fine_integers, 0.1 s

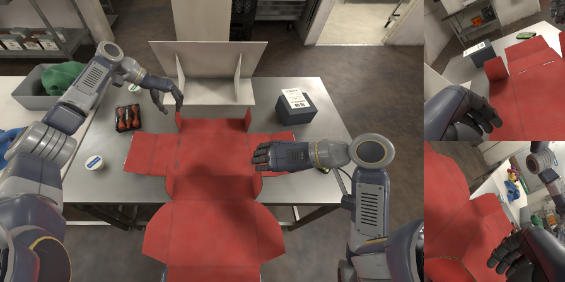R 352 -154 124, 37 21 -91, -8 98 19, 28, tips 14 25 124, 21 68 125, 4 68 125, -12 69 121, -28 71 109. L 579 145 122, -22 -21 -95, -22 96 -16, 28, tips 15 -26 125, 21 -68 126, 4 -69 125, -12 -69 122, -28 -71 109. Base. Head 0 55. Camera 105 0 605, 57 0 -82, 0 -100 0
35173,-15422,12415,-649,27407,2841,2818,1446,2516,12421,2114,6842,12534,388,6826,12499,-1222,6878,12143,-2763,7128,10933,57934,14509,12199,2896,-28738,2755,2772,1469,-2554,12470,2114,-6795,12593,398,-6857,12530,-1229,-6913,12150,-2752,-7082,10930,0,0,0,10,9611

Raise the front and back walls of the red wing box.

35172,-15211,11182,-648,27437,2842,2833,1458,2483,12425,2112,6878,12541,387,6867,12517,-1225,6871,12146,-2754,7112,10932,57952,14323,11025,2914,-28768,2761,2774,1463,-2522,12474,2115,-6786,12594,397,-6833,12582,-1231,-6905,12154,-2741,-7134,10921,15,-2,-2,16,9605
